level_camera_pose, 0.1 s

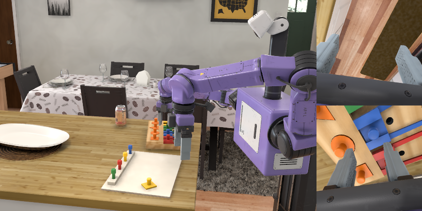R 50 650 1808, 0 100 1, 96 1 -29, 46. L 82 454 1030, 0 100 0, 13 0 -99, 94. Base. Camera 757, 1 29 96, 100 -2 0
R513662702500600501596501471046 L520613507500600500513500401094 B500500500

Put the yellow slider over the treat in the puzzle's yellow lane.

R510662682500600500594500466046
